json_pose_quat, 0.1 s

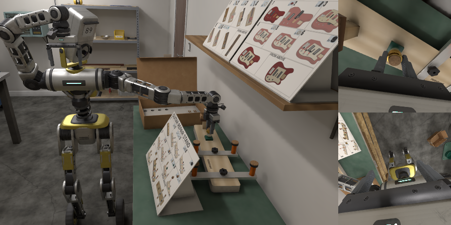R 279 22 512, 0 0 -100, 0 -100 0, 110. L 212 754 101, 0 0 -100, 98 18 0, 37. Base. Camera 1401 328 783, -90 14 -42, 13 99 4
{"right": {"position": [0.279, 0.022, 0.512], "rotation": [0.000, -1.000, 0.001, 0.000], "gripper": 0.110}, "left": {"position": [0.212, 0.754, 0.101], "rotation": [0.000, -0.639, -0.769, 0.001], "gripper": 0.037}, "base": [0.000, 0.000, 0.000]}

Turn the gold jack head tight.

{"right": {"position": [0.278, 0.022, 0.512]}, "left": {"rotation": [0.000, -0.798, -0.602, 0.001], "gripper": 0.027}}
